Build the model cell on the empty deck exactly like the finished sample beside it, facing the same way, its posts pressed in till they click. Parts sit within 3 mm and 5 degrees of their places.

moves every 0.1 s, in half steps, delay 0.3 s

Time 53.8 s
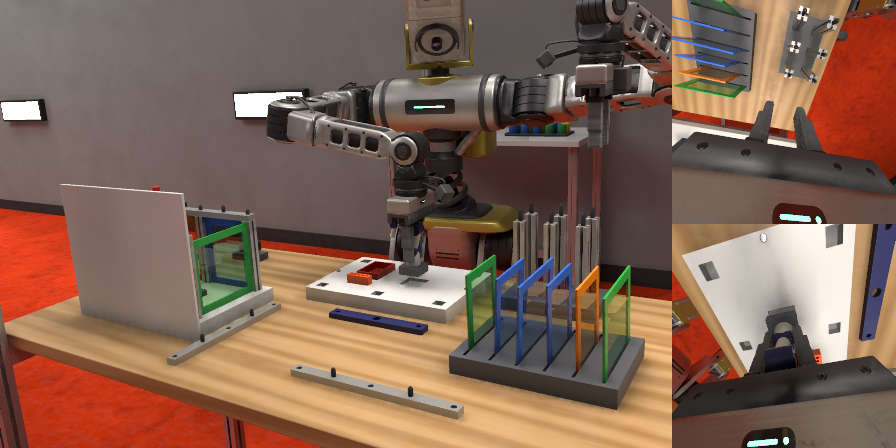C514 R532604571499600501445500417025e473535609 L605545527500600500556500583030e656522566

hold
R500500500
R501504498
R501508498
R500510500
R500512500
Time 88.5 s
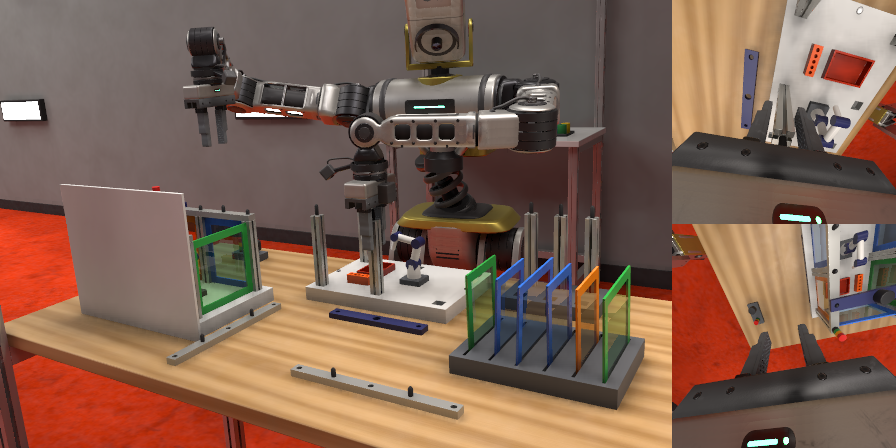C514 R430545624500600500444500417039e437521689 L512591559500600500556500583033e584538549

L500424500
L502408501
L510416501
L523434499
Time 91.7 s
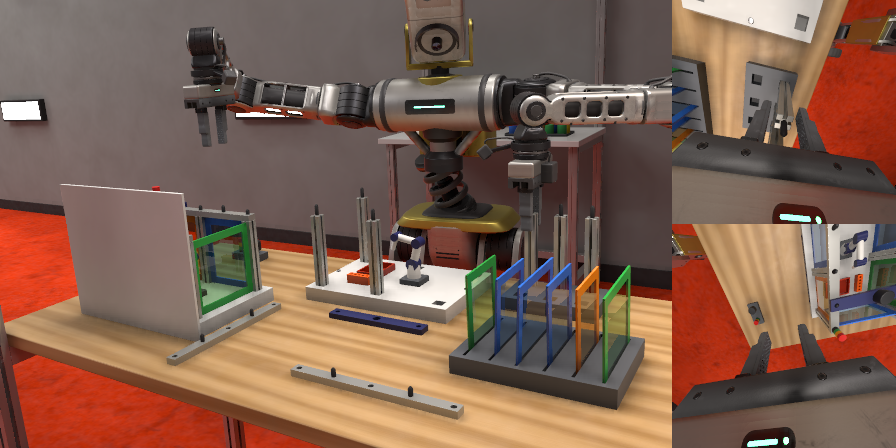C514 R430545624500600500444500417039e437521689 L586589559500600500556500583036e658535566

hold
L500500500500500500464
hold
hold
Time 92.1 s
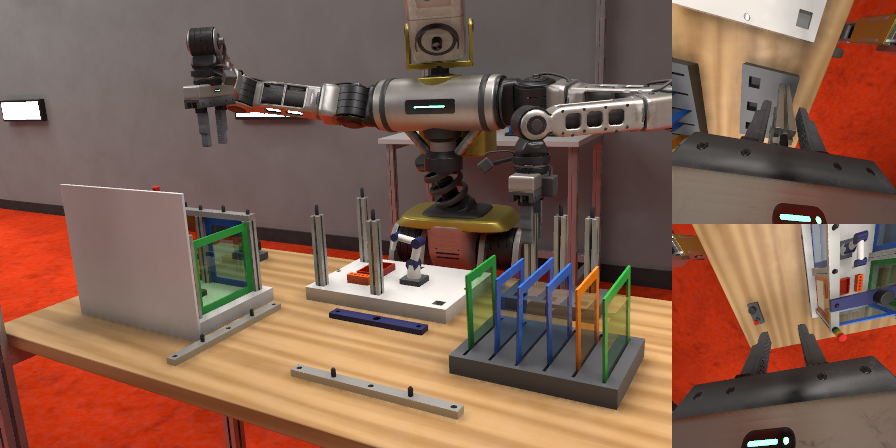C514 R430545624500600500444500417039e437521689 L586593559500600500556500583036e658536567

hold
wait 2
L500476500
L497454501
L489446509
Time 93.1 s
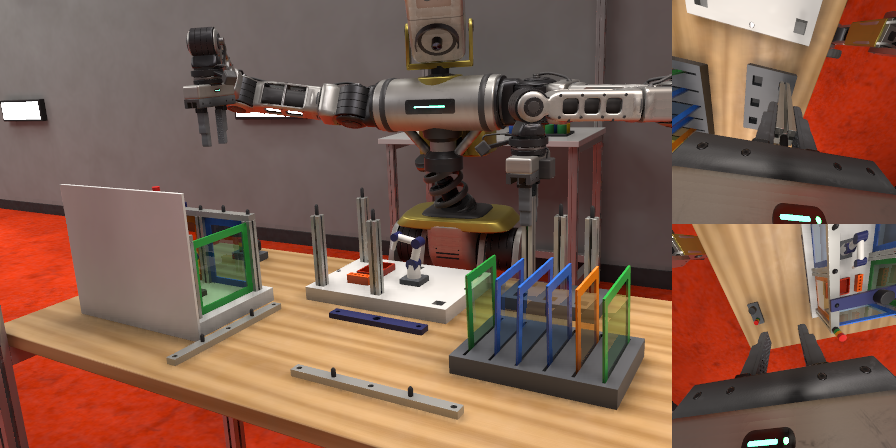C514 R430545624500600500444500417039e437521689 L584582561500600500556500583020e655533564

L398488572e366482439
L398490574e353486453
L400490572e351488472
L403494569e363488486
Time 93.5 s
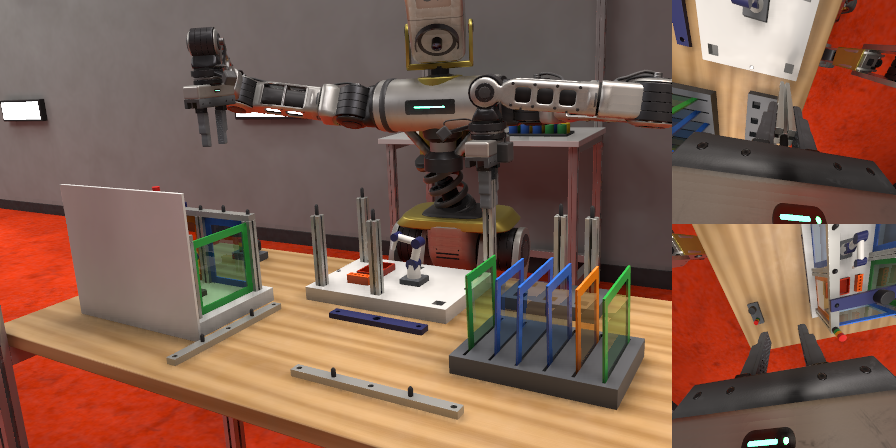C514 R430545624500600500444500417039e437522689 L564577575501600499556500583020e630531550

L412500561e377490501
L432512547e409500508
L453524533e441512508
L475536517e472520503
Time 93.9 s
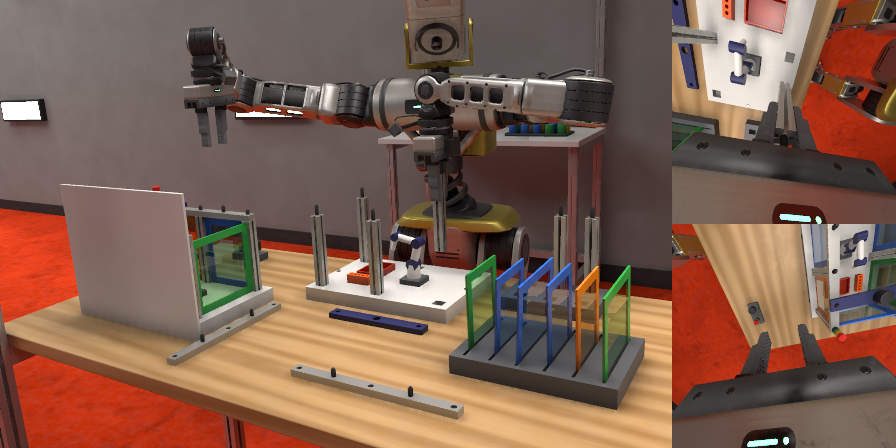C514 R430545624500600500444500417039e437521689 L543576590501600500556500583020e599528546

L491540503e494520500
L500526500
hold
hold
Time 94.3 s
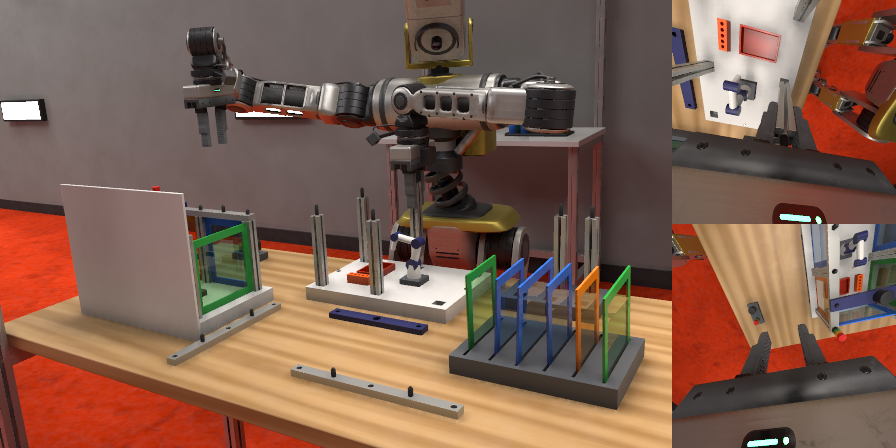C514 R430545624500600500444500417039e437521689 L536583594501600500556500583020e590531547

L501500498
hold
L500504500
L500508500
L501512498
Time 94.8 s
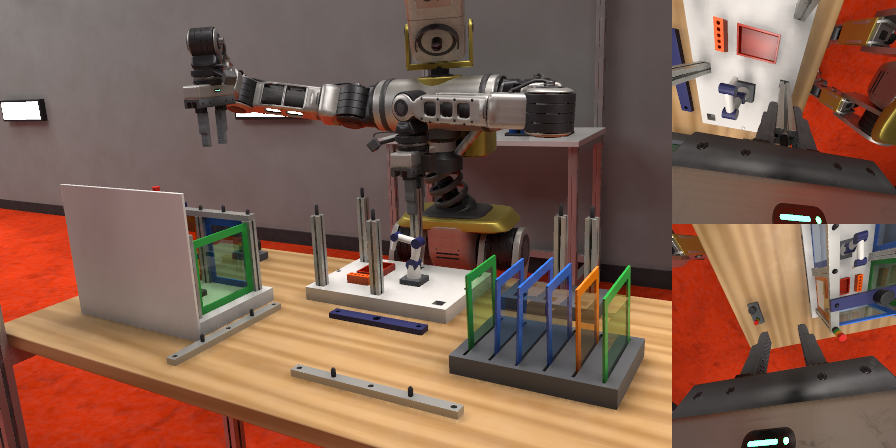C514 R430545624500600500444500417039e437521689 L536584594500600500556500583020e591532547

L501512498
L500510500
L500510500
L500510500
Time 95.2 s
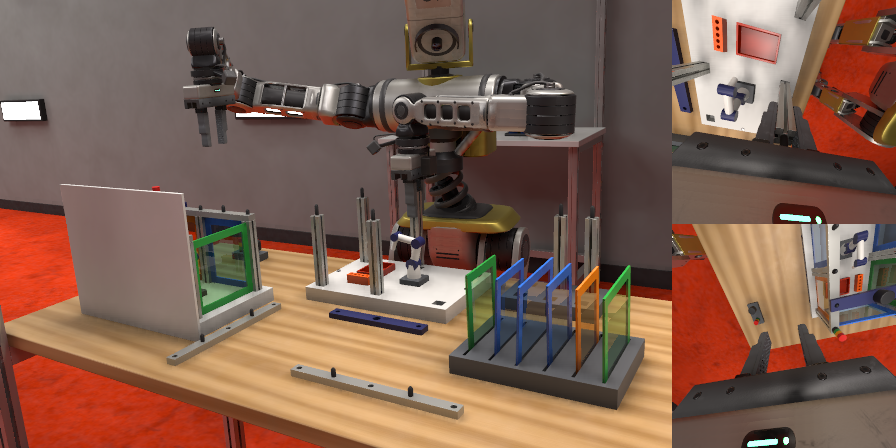C514 R430545624500600500444500417039e437521689 L536586594500600500556500583020e591533547

L500512500
L500512500
L500510500
L500510500
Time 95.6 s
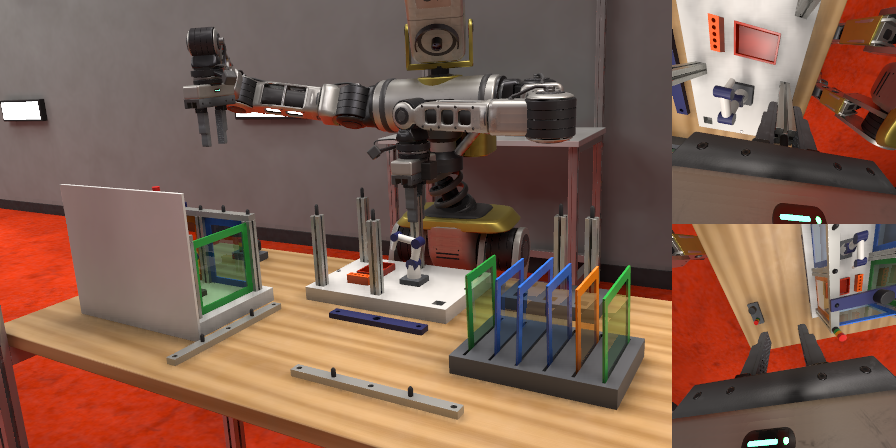C514 R430545624500600500444500417039e437521689 L536589594500600500556500583020e591535547

L500510500
L500512500
L501514498
L500500500
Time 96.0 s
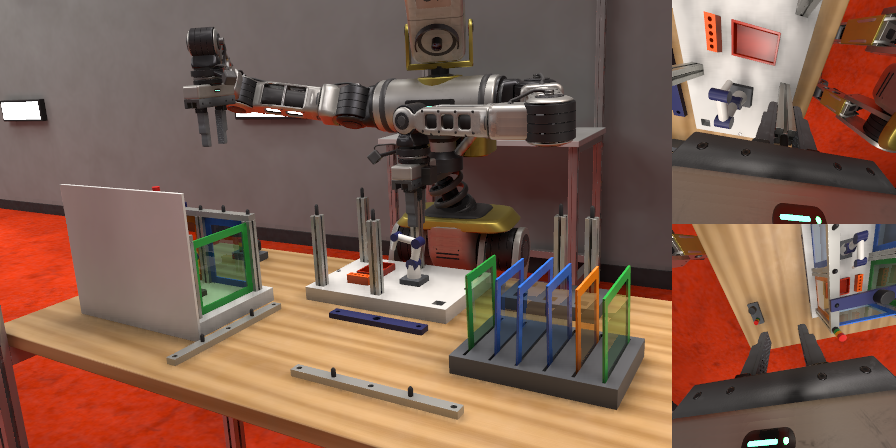C514 R430545624500600500444500417039e437521689 L536591594500600500556500583020e591536547

L501500498
hold
hold
hold
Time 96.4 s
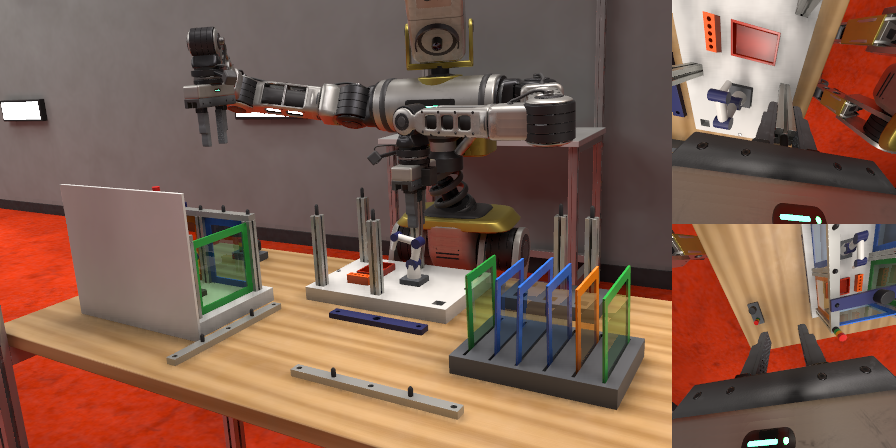C514 R430545624500600500444500417039e437522689 L536591594500600500556500583020e591536547

hold
hold
L499498497
hold
hold
L501498498500500500514
L501498498500500500513
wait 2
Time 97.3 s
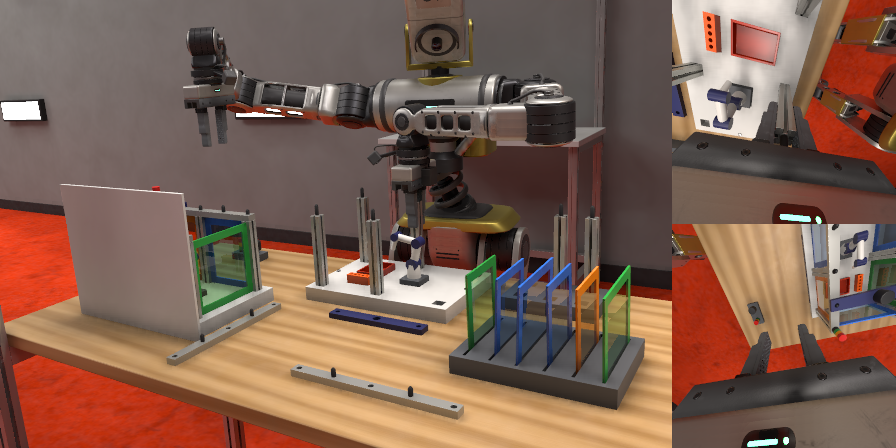C514 R430545624500600500444500417039e437521689 L536591594500600500556500583020e591536547

L499490502
L500470500
L500446500
L500422500
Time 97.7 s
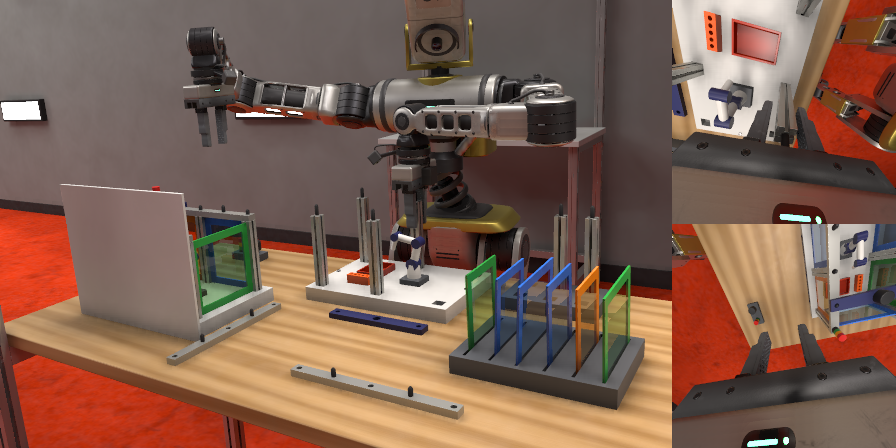C514 R430545624500600500444500417039e437521689 L536591594500600500556500583033e591535547

L500416500
L503426499
L519442487
L544456470
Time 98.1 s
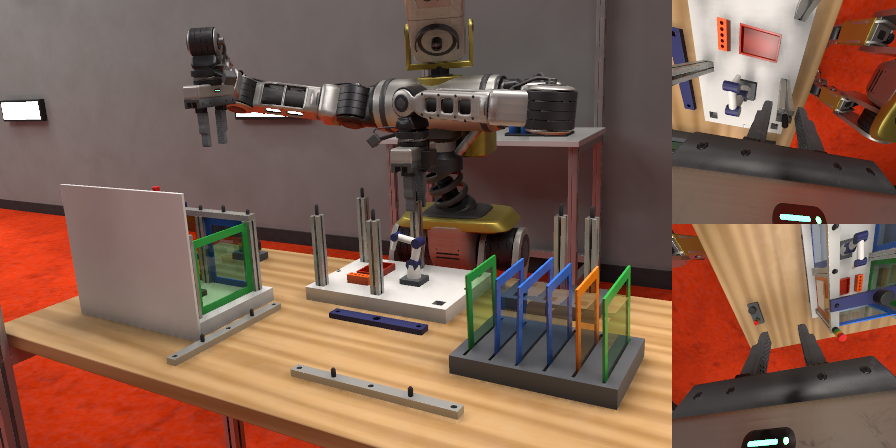C514 R430545624500600500444500417039e437521689 L536577594500600500556500583033e591527547

L566468454500500500503
L583480441
L593488436
L596492433
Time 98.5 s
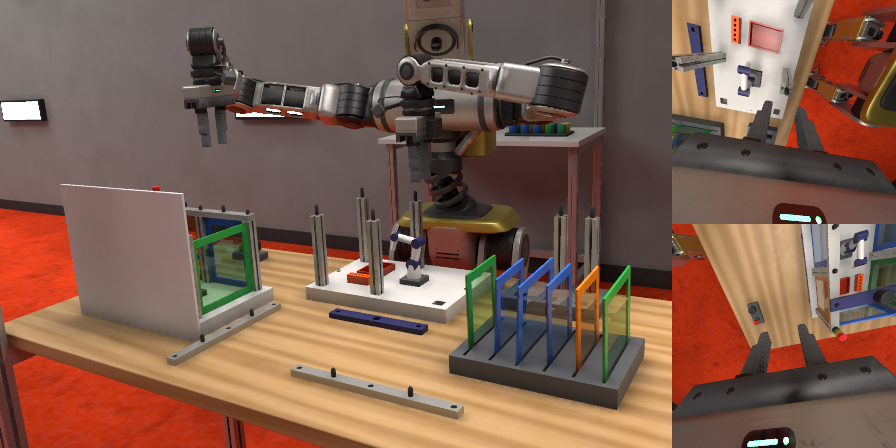C514 R430545624500600500444500417039e437522689 L543565589500600500556500583033e602523546

L596492433e630512533
L595492435
L595490435
L596492433
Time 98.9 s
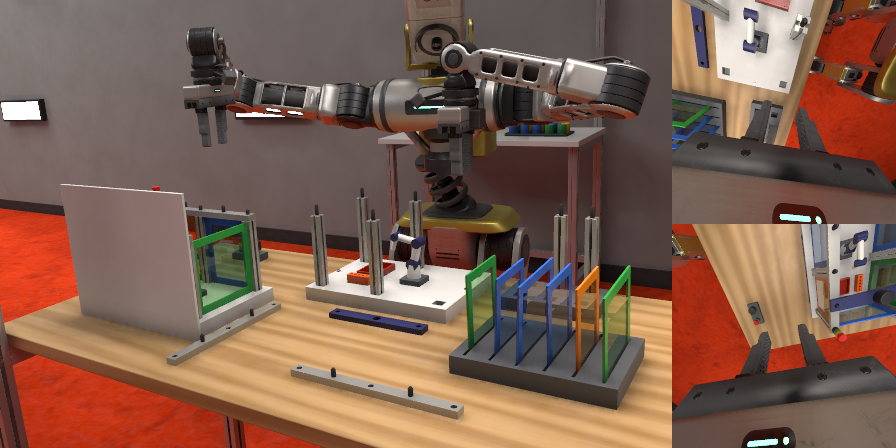C514 R430545624500600500444500417039e437521689 L563562575500600500556500583036e632526550

L591494435
L580498442
L566510454
L547524467
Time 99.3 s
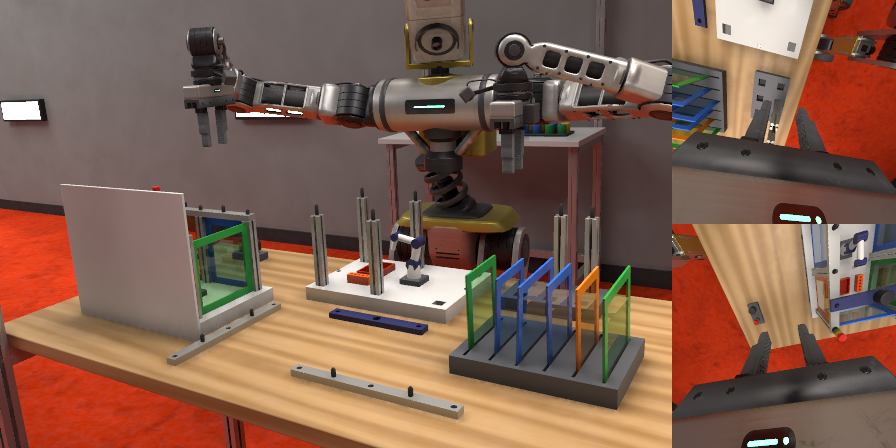C514 R430545624500600500444500417039e437521689 L584560561499600500556500583036e655529564

L528532480
L511538491
L501532496
hold
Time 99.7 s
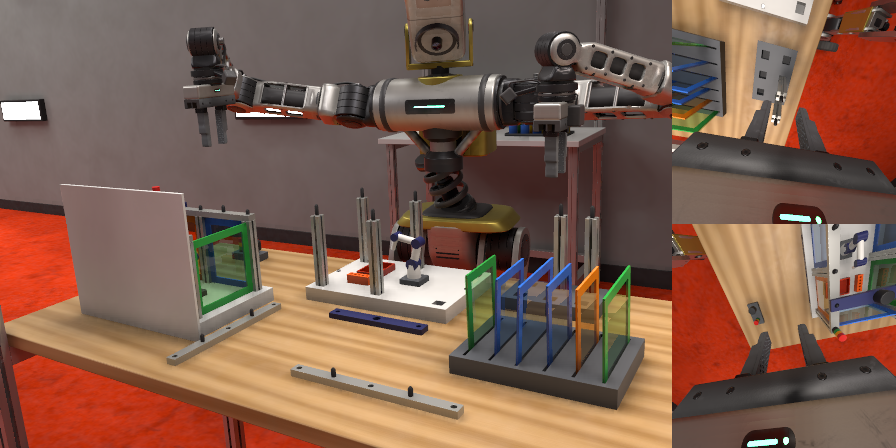C514 R430545624500600500444500417039e437521689 L597563552500600500556500583036e663531572

L500502500500500500500
hold
hold
L498522499
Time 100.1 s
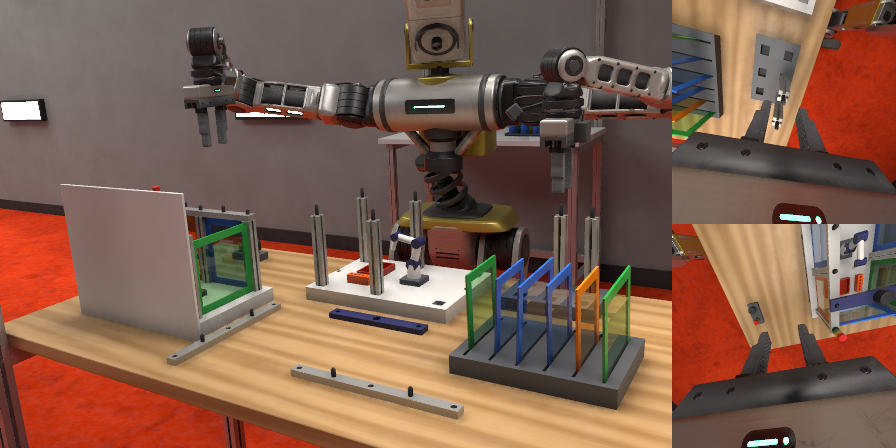C514 R430545624500600500444500417039e437521689 L598568552500600500556500583036e664532573

L498544499
L498556499
L498560499
L498562499
L500562500
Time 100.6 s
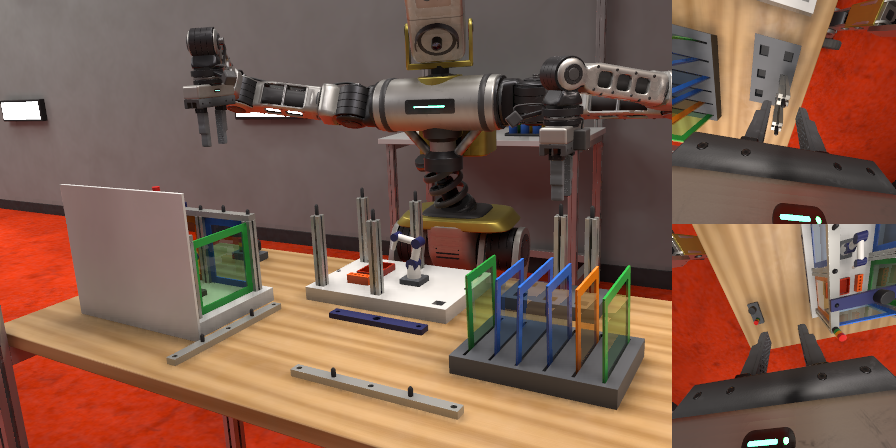C514 R430545624500600500444500417039e437521689 L598574551500600500556500583036e665533574

L502556501
L500546500
L500526500
hold
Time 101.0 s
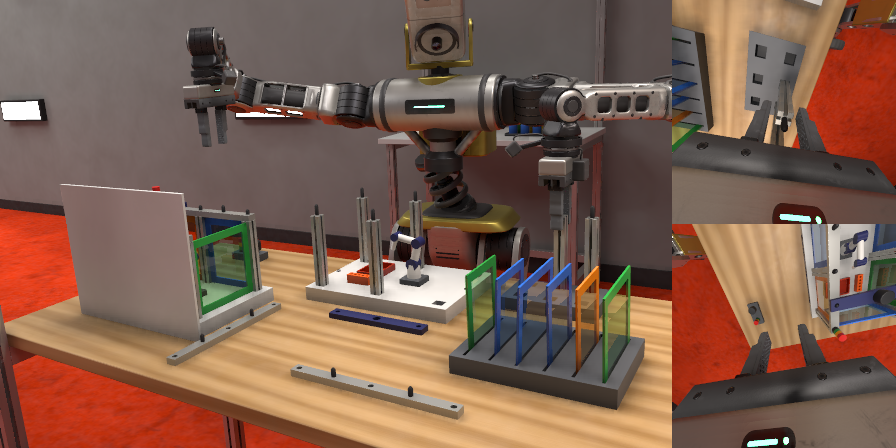C514 R430545624500600500444500417039e437521689 L598588551500600500556500583036e666534575

hold
L499500502500500500464
hold
L500500500
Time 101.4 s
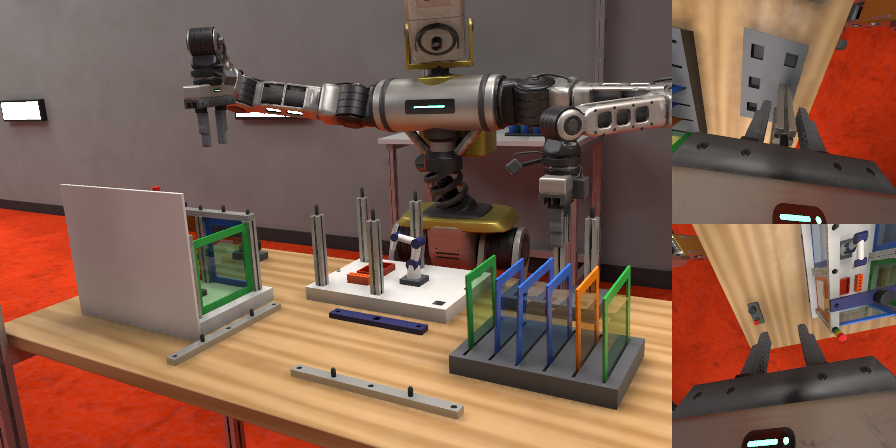C514 R430545624500600500444500417039e437521689 L598593551500600500556500583036e666535575

hold
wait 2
L500478500
L498454499
L486446497
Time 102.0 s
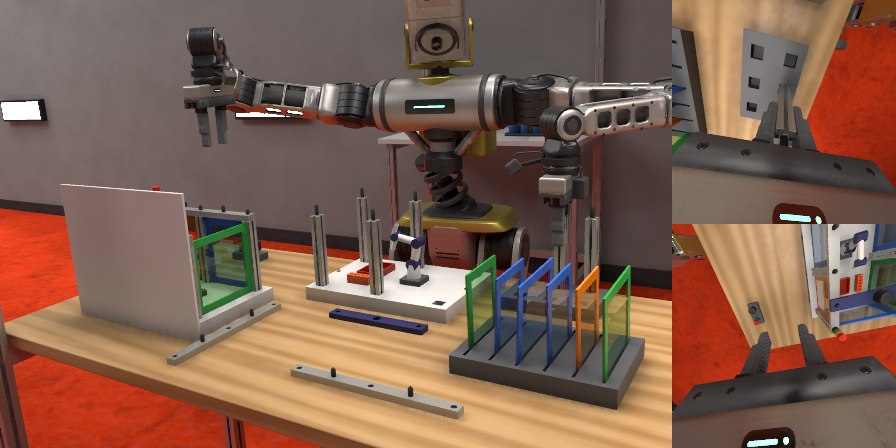C514 R430545624500600500444500417039e437521689 L598593551500600500556500583020e666535575

L470448494
L439458488e448500441
L406472484e419500420
L387482479e397500415
